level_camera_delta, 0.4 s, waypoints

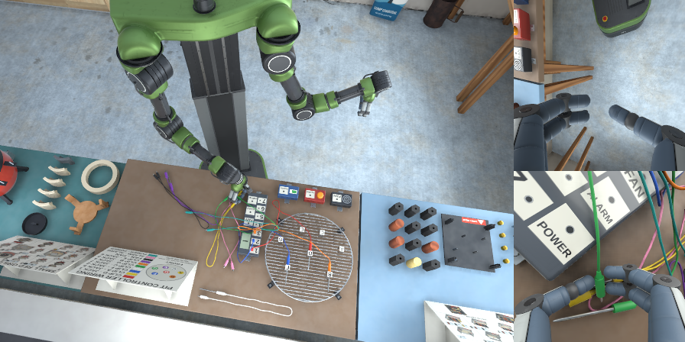R -91 1529 531, -2 91 -42, -65 -32 -68, 12, tips 0 -15 130, 12 14 131, -12 14 130. L 501 1344 920, -13 96 -27, 11 28 95, 23, tips 0 21 129, 12 -20 131, -12 -19 131. Base. Camera 2389, 0 91 41, 100 0 0

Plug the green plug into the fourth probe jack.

R500500500500500500488t500505499i500496499m500496500 L500500500500500500500t500501501i500499500m500499500 B500500500
